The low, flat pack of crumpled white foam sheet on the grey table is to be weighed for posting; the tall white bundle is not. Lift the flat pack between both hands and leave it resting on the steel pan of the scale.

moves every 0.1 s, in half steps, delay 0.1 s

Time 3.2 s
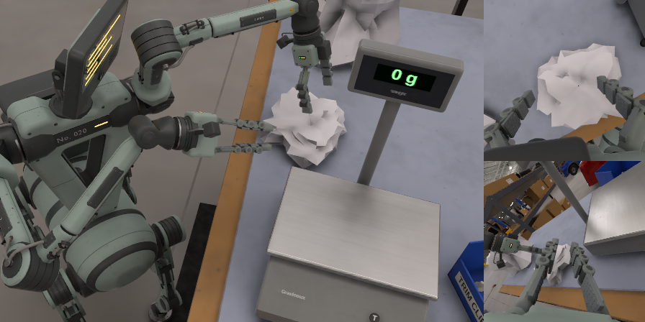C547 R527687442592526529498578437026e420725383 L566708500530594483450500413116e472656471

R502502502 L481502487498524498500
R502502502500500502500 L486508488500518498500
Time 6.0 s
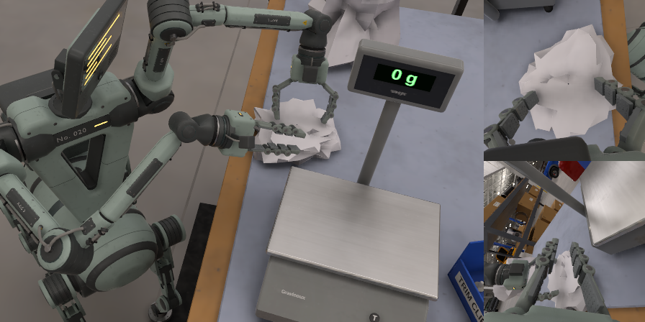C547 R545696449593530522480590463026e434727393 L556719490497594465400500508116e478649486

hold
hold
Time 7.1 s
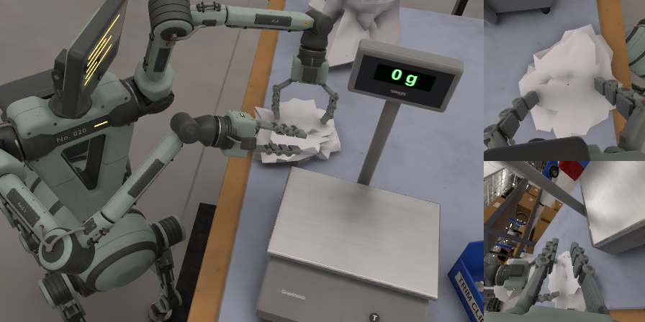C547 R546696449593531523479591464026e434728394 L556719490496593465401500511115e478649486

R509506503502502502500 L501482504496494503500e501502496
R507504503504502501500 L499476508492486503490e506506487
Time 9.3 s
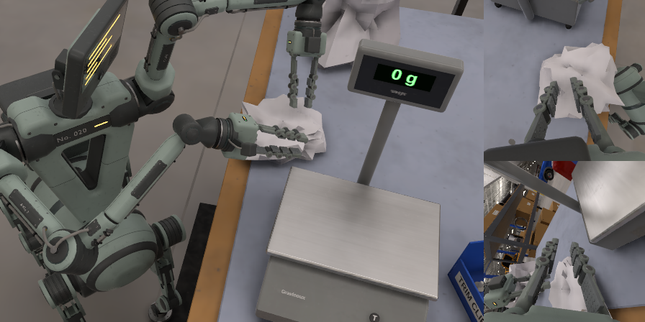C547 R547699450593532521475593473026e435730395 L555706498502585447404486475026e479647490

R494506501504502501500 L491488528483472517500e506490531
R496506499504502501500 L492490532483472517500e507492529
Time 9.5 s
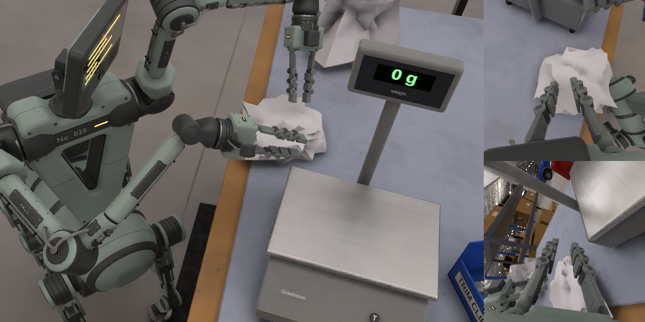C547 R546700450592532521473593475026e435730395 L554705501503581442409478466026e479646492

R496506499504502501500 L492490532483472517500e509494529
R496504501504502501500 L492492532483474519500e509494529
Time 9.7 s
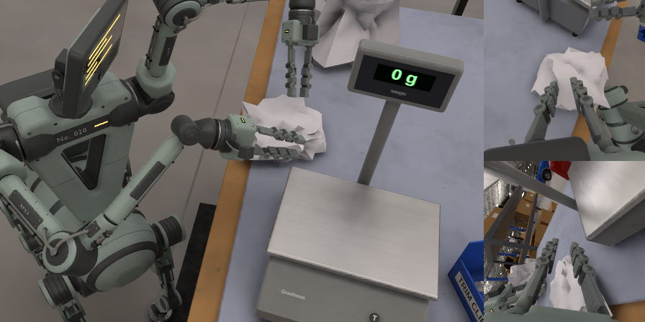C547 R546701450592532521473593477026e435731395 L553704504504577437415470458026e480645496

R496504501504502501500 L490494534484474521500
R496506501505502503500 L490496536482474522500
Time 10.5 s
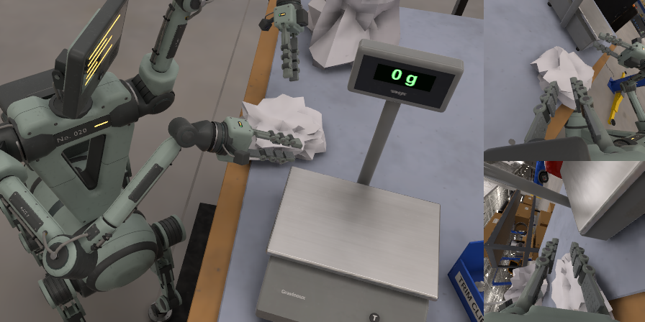C547 R544703450592533520470594484026e434734394 L548702520508558419452430446026e486644511

R498508498505502503500 L493506528482480526500e518502531
R500508500504504501500 L494508525482482526500
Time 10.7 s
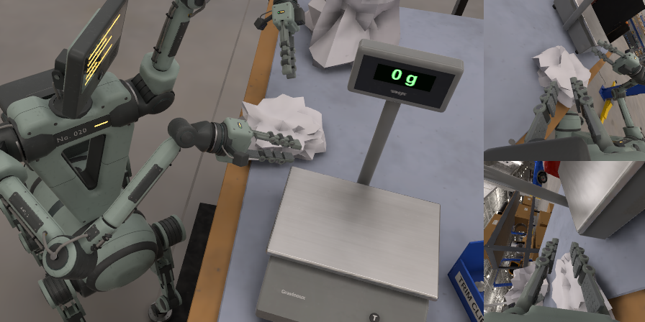C547 R544704450592534520469594486026e434734394 L548703522509554416461425447026e487644513

R500508500504504501500 L494510521480484526500
R498508502504502501500 L495512519481484528500
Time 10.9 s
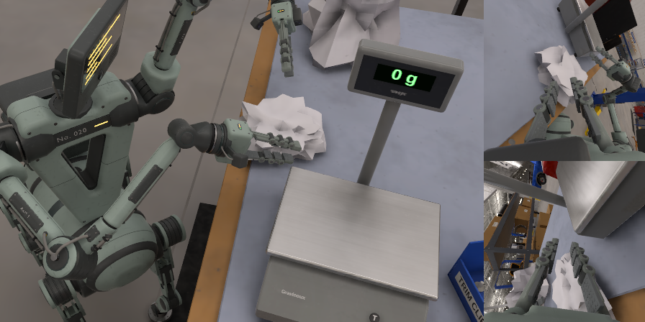C547 R544705450592534519468594488026e434735395 L547704525510549413472418451026e489644516

R498508502504502501500 L497512515482484526500
R500508500504502501500 L496510511482486526500
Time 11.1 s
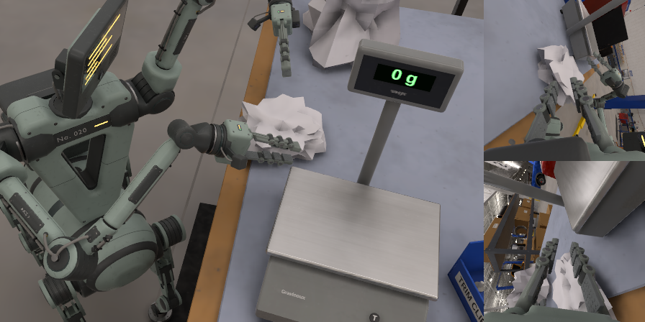C547 R544706450592534519468594490026e434736395 L546705527511542410487411457026e493646520

R500506500504502501500 L497512507484488523500e512506522
R500504500 L499512504487492519500e506504521
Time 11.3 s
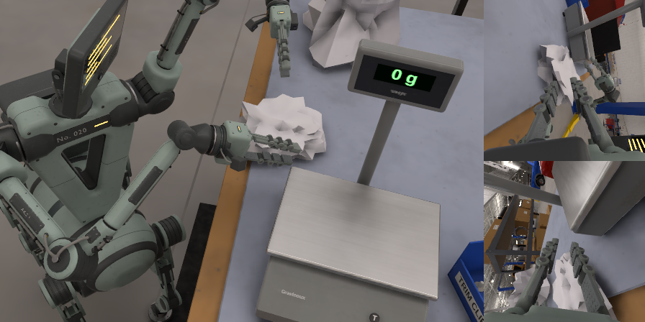C547 R544707450592534519467594492026e434737395 L546706528512537408497407462026e494647523

R500504500502500502500 L498508502492494512500e505502515
R500504498 L500504502495496507500e503502508
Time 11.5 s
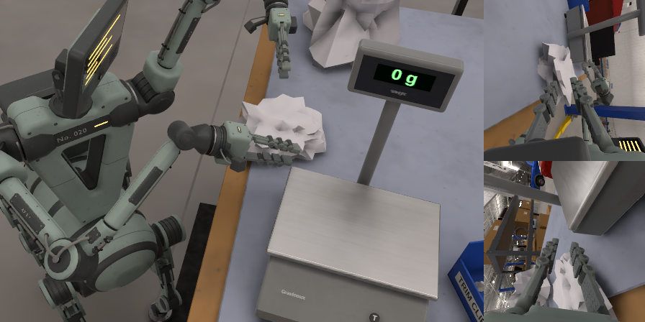C547 R544707450592534519467594492026e434737395 L546707529512535407502406465026e495647524

hold
L500502500
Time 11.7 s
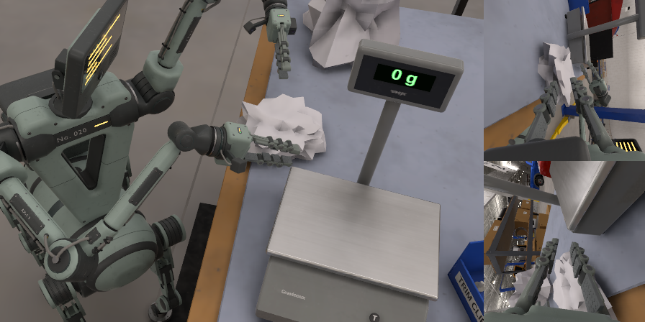C547 R544707450592534519466594493026e434737395 L546708529512534407504406467026e495647525

L500500500500500500500
hold
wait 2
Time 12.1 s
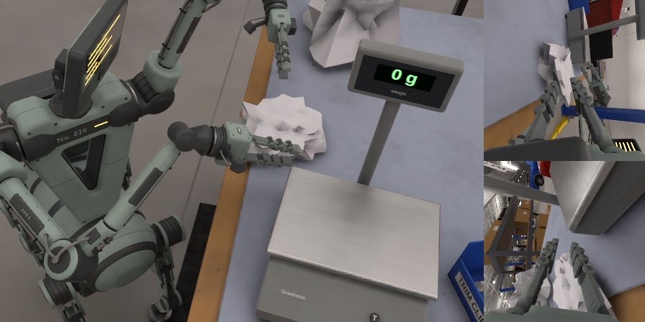C547 R544707450592534519466594493026e434737395 L546708529512533407504406467026e495647525

hold
R498498500
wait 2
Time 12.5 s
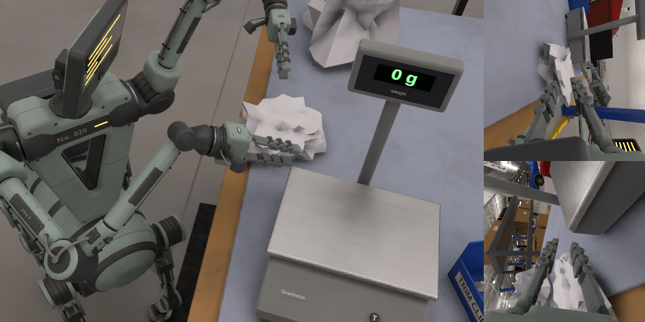C547 R543707450592534519466594493026e434737395 L546708529512533407504406467026e495647525

hold
R500514502 L500512498498498500500
R501526504500498500500 L502526498496496501500
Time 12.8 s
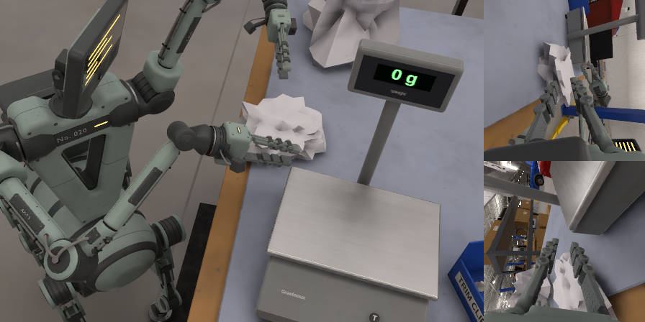C547 R543707450592534519467594493026e434738395 L546708529512533407504406467026e496647525

R501540504500496500500 L503540495496492499500
R501546504500494500500 L503548495496490499500e513506516
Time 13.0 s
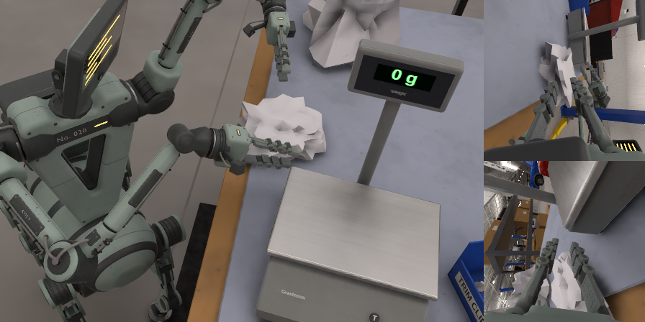C547 R543710450592534520466594493026e434739395 L546710529514532406505405468026e496648525

R501550506500494500500 L501550494494490499500e514508520
R501550508500496500500 L503548493494490499500e517510517
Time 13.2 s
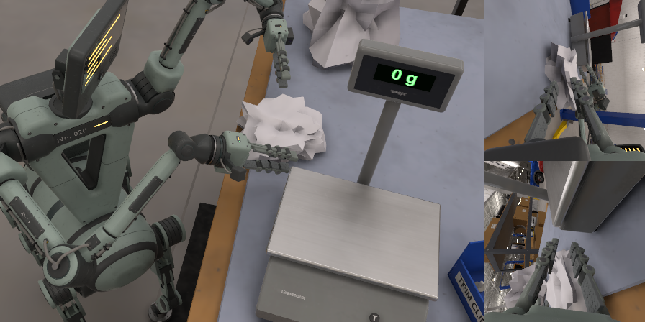C547 R543715451591534522467594492026e433743394 L546716528517530406505405470026e498648527

R502538514500496500500 L502538487496492499500e514508508
R502522522 L500524480e505502495
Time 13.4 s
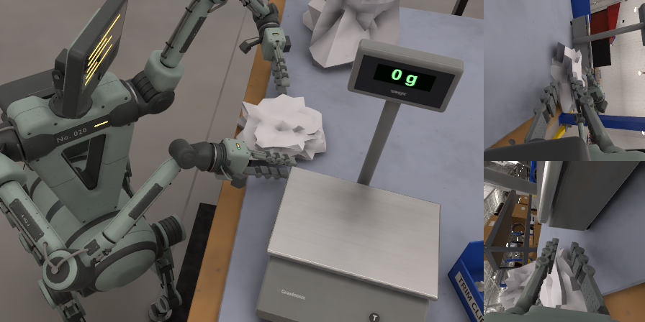C547 R544722452591534523467594491026e431748395 L547722527522527406506404474026e500650529

R501510530 L499512472e499498484
R502504532 L498504468
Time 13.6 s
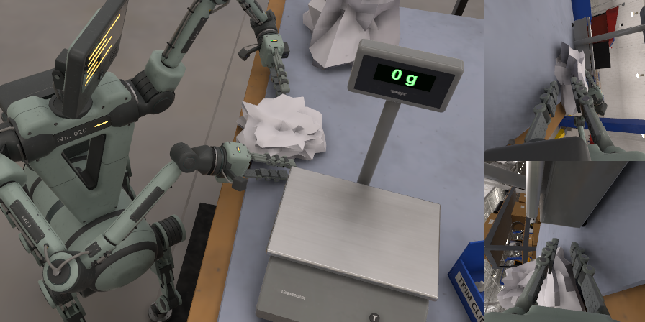C547 R544723455591534524467594491026e432749396 L547724524523526406506404474026e500650528

R502502534 L498500466
R501500536 L498498466
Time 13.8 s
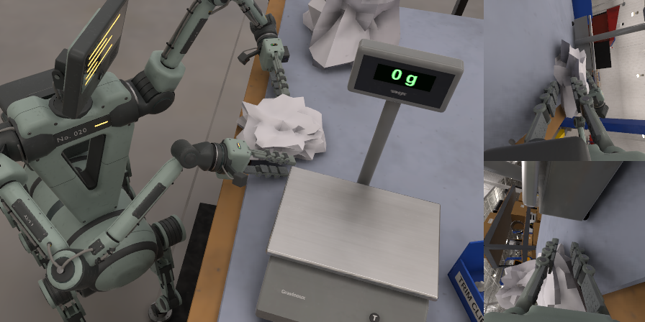C547 R544724457591534524467594491026e433749397 L547725521523527406506404474026e500649527

R502496532 L498496468
R501490536 L498492468
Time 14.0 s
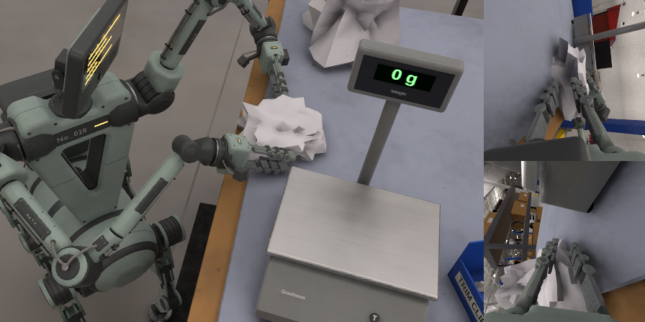C547 R544724460591534523467594491026e435748398 L547724518523527406506404474026e499649524

R499480541 L499486470500500502500
R497468539 L497480474
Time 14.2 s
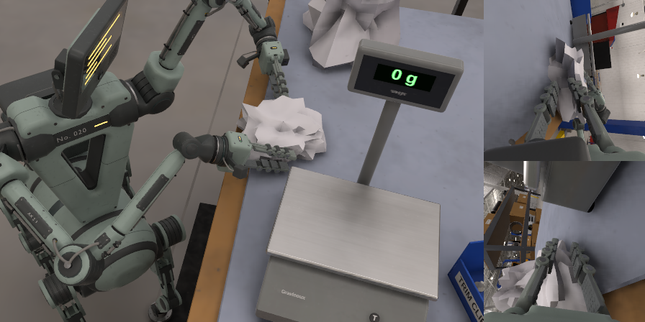C547 R545724461591535521466594490027e436748399 L546723516523526406506403474026e498648522

R496462533 L498476480
R497466529 L499472482e477490484
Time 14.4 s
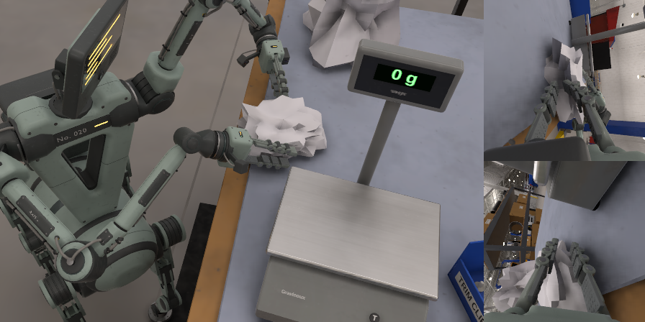C547 R545720463591535521466594490026e438744400 L546720515524527407507404473025e495647519

R498478523 L499484484
hold
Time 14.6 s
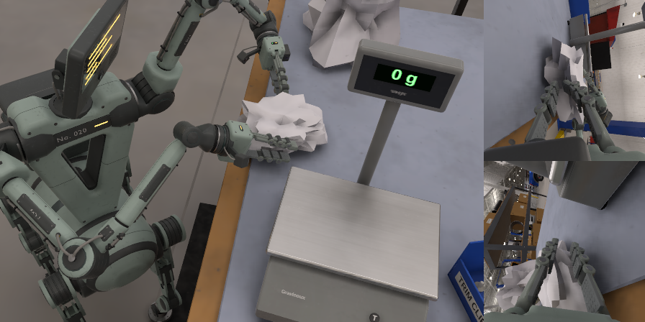C547 R545717464591535522466594490026e439743401 L546717514523528407507404473024e493646518

hold
hold
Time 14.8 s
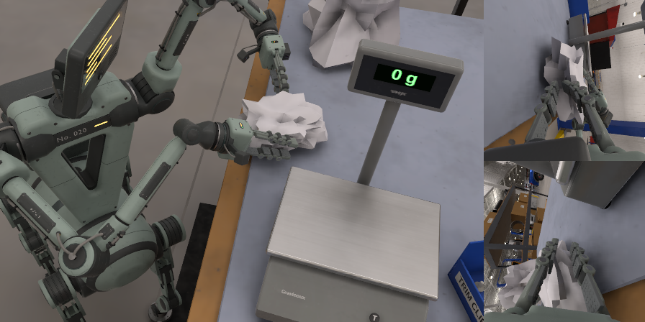C547 R545717464591535522466594490026e439743401 L546717514523528407507404473024e493646518

R496484513504498499503 L501486492498502500503
R494470511e507480503 L500470490
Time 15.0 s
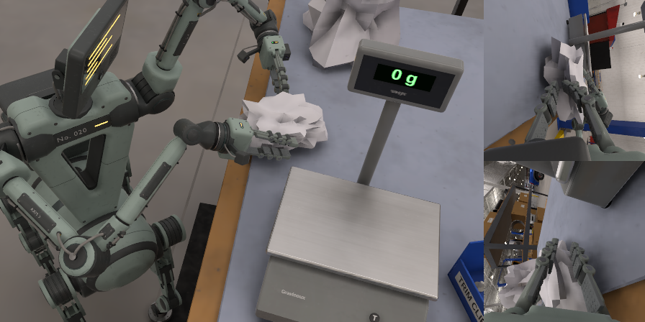C547 R545716464591535523467594490026e439743401 L546717514523528407507404473024e493646518

R491454506504500499500e506468499 L498454488498504500500
R488442500504502499500 L495442483498506498500
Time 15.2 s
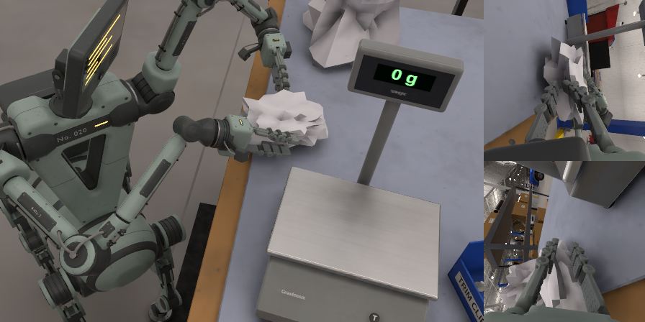C547 R544713465591535522466594491026e440739401 L546713513522528407506404473027e490645516

R482430489502504500500 L489432474498506500497
R476424478502504500500 L483426464498508500500
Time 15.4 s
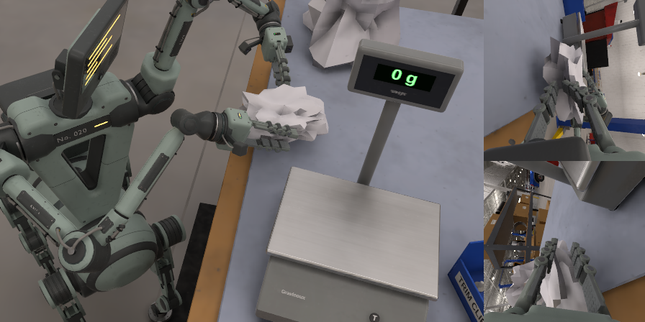C547 R543706463591535521466594492029e440734400 L546706511520528406506404473027e486644512

R467426463502506500500 L477430449498510500508e447490463
R464438450502508500500 L474440436498510500500e443492457
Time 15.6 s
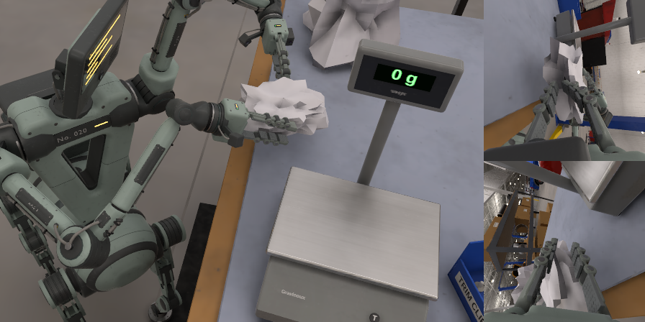C547 R540698460592535519466594492029e439729399 L544698507517528405505404473025e480643508

R464456435502508498500 L474458421498510498500
R466472425502506498500 L476476411498510498500
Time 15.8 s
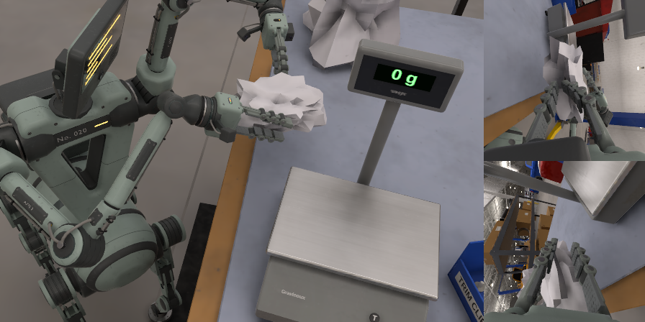C547 R536692453593535515466594494029e436727395 L541692500514528405504404472026e475643502

R475488417502506500500 L484488403498510500500
R486494413502506500500 L494496401498510500500e474514444
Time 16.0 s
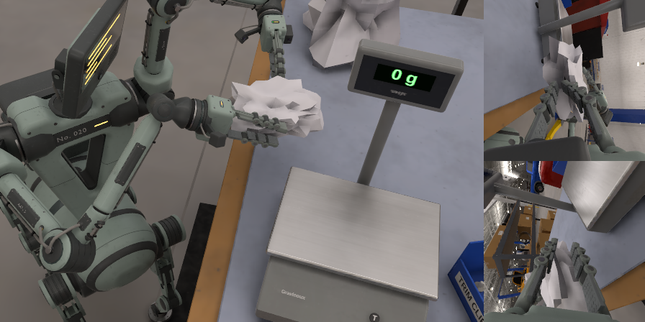C547 R533690446593534513466594494029e433727393 L539691493511528405503404472026e473643499

R496498413502506500500 L504500400498508500500e479516449
R507498413502504500500 L511500403498506500500e487518450
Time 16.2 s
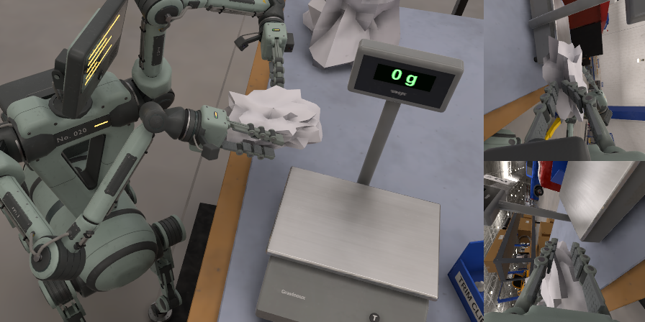C547 R531690434593534510466594496029e428729388 L538690480507528404502404472026e469646490

R517498414502504500500 L521500403498506500500e491510471
R523498415500504500500 L530500405498506500500e496504489
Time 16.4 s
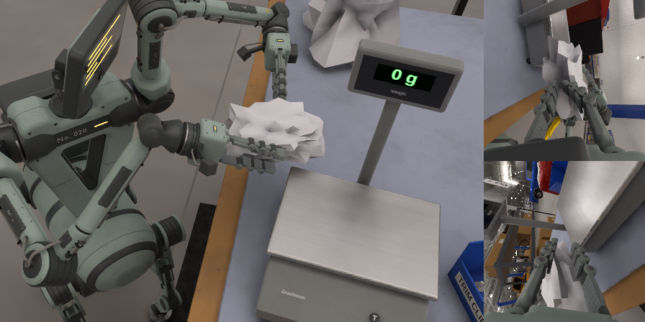C547 R532690424593534509466594497029e425730386 L540690470505528404501404473026e468647486

R532498419500504500500 L536498408498506500500e507508484
R538498420502504498500 L540498409
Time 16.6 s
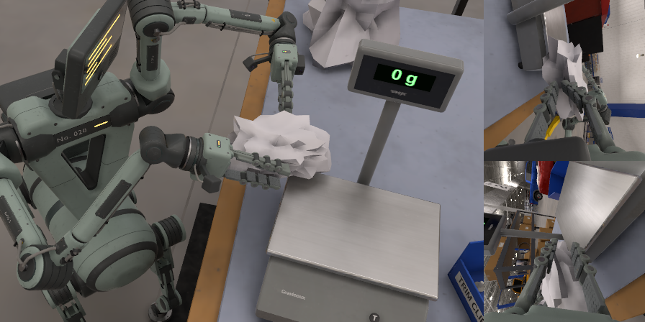C547 R535690414593535507465594497029e424730386 L544690460503527404501404473026e469648485

R545498421502504498500 L547500412500504500500
R547496424500504498500 L550500416500504500500
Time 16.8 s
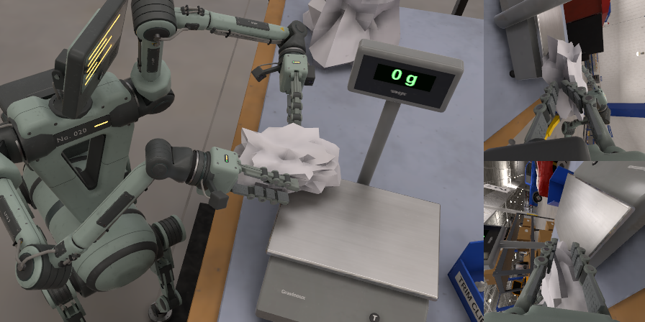C547 R539690407594535507465594498029e424730386 L547690453502527404501404473026e470649483

R550496430500504498500 L554500419498504500500
R551498432 L555498423
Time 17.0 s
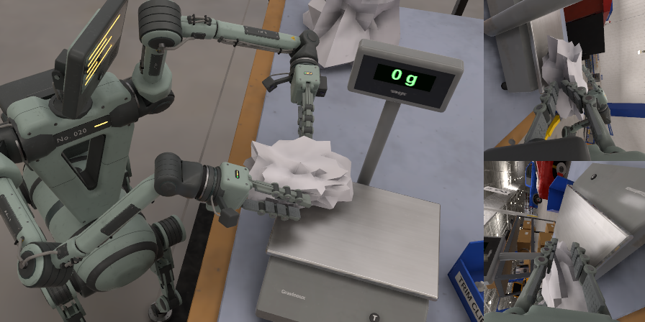C547 R545690396594535505465594498029e427727388 L554690442499528404500404472026e477652479

R550498440502504500500 L551498432498502498500
R544498449 L544500441498502498500
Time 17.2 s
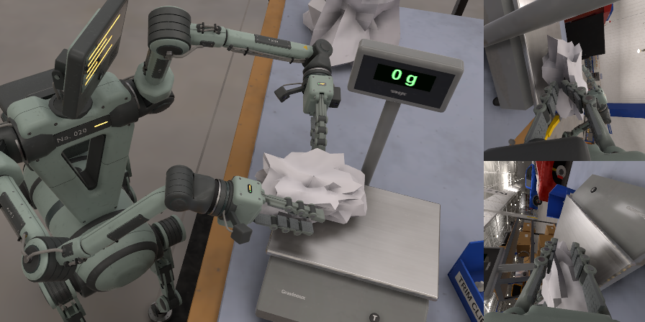C547 R551690388594535504465594498029e430723390 L560690434498528404500404472026e481654477

R534502465500502498500 L533504457
R523508480 L521510470
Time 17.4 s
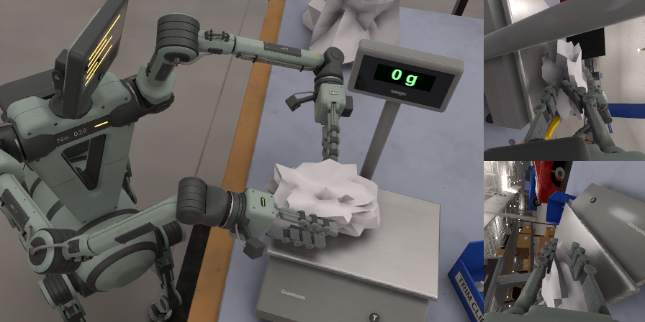C547 R555690383593535503465594499029e432721392 L565691429497527404499404473026e485656476

R513516492 L511518484
R506522499 L504524491
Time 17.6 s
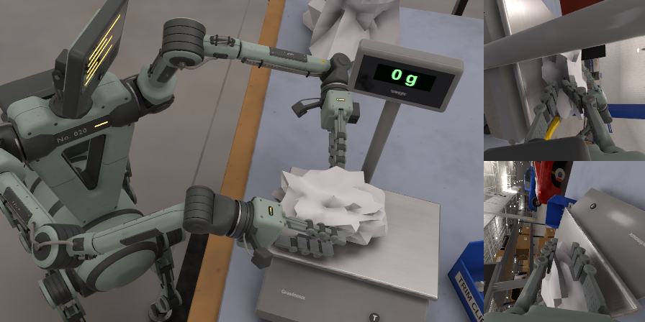C547 R557691381594535503465594499029e432721392 L567692427498527404499404473026e485657475

R503524504 L501526496
R501522504 L497524496
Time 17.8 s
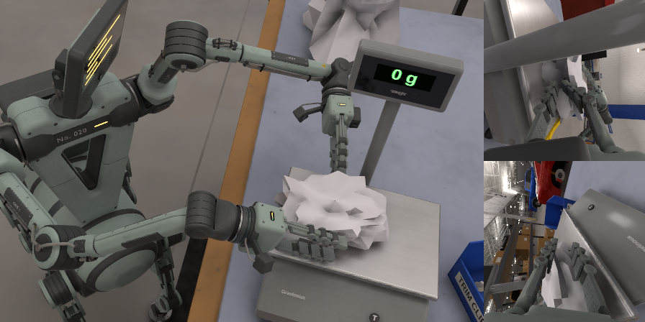C547 R557695380594535503465594499029e432724392 L567695426498527404499404473026e487658474

R501512506 L497518496
hold
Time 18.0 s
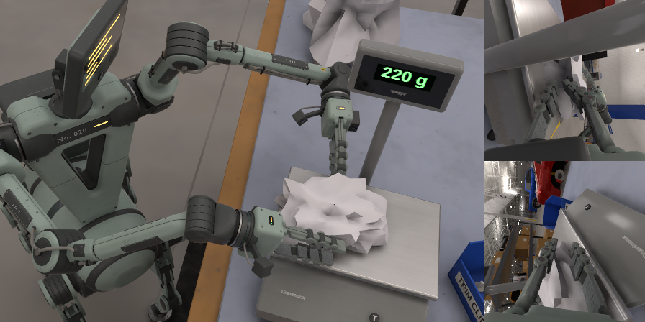C547 R557697380594535502465594499029e431725391 L567697426498526404499404474027e487658474

R503500508
hold
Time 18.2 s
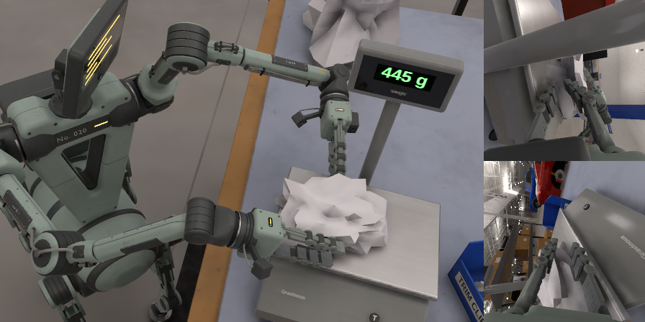C547 R557697380594535502466594499029e431725391 L567697426498526403499403474027e487658474

R503500506502500500511 L499502496502502502511
R502492500 L500494500
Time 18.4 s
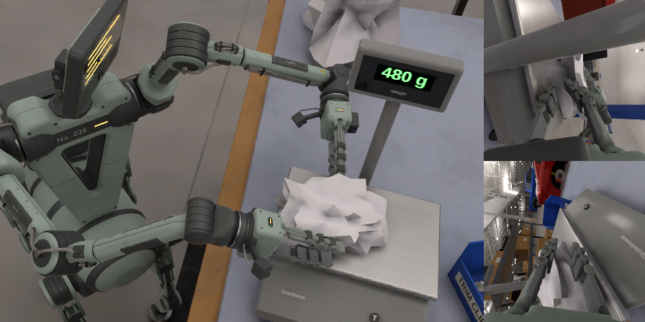C547 R557697380594534502466594499029e431725391 L567697426498526404499403474027e487658474

R501482494500500500529 L503484508500502500529
R497476484 L505478515
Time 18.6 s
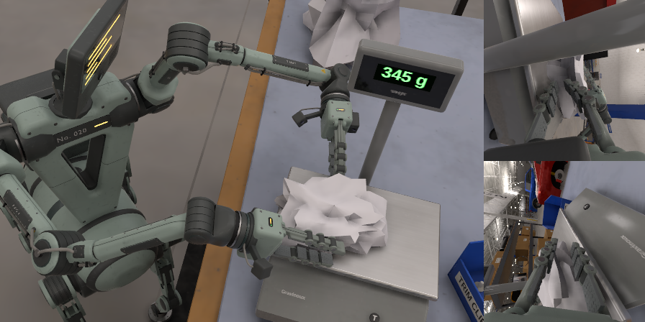C547 R557697380594535503465594499029e432725392 L567697426498527404500404473027e487658474

R494478479500500500540 L504480524500500500540
R490486469 L508486531500500500535
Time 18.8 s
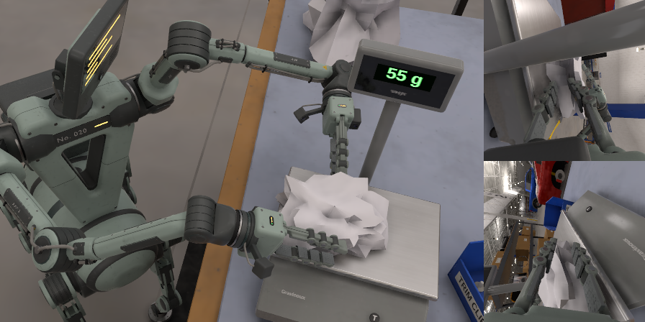C547 R557694379594535503465594499037e432722392 L568695428497526404499404474035e488657475

R489490461500500500530 L509490539500500500531
R483490462 L508488545
